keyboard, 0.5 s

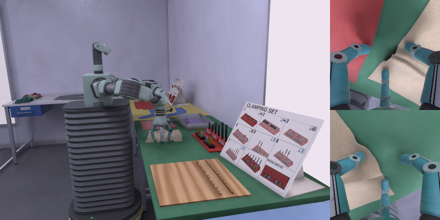R -35 469 1375, 1 99 -12, -83 -6 -56, 71, tips 0 -50 146, 35 20 146, -34 20 145. L -41 469 1640, 0 99 12, 90 5 -43, 71, tips 0 50 146, 35 -20 146, -36 -20 146. Base. Camera 486, -1 20 98, 100 3 0

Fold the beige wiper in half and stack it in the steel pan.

R> a6 w2 z20 thumb 0 -2 0 index 3 2 0 middle -8 5 0 L> a6 f1 s3 z19 thumb 0 1 1 index 3 -1 0 middle -6 -4 0
